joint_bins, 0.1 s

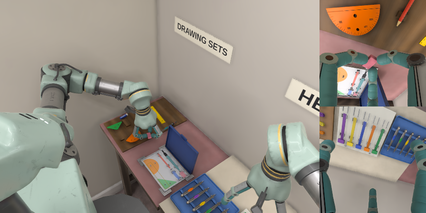R joints 98 12 -90 91 -119 112 133, 482 9 895, 0 0 -100, 0 100 0, 142, tips 0 -82 147, 71 41 147, -71 41 147. L joints 33 85 -52 111 -127 80 66, 372 486 717, 13 -1 -99, 48 88 5, 19, tips 0 17 132, 16 -9 132, -15 -9 131. Torso joints 244. Base. Camera 139 -168 1505, 29 68 -67, 91 -41 -2

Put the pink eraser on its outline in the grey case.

128 128 128 128 128 128 128 255 128 128 128 128 128 128 128 128 128 132 117 129 135 114 142 141 7 128 128 128 128 128 128 128 128 128 128 128 128 128
